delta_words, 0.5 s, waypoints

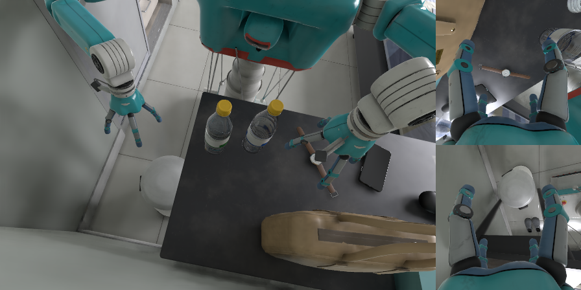R -179 590 310, 1 97 -23, 93 7 35, 126, tips 0 -73 123, 72 0 123, 0 72 123, -72 0 123. L 276 420 175, 0 100 0, -98 0 18, 126, tips 0 73 123, 73 0 123, 0 -73 123, -73 0 123. Camera 1348, 10 91 40, 99 -11 0

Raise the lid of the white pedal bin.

R right 23 down 65 near 6 tipnear 8 ccw 20 tipleft 1i500500500r500500500 L right 14
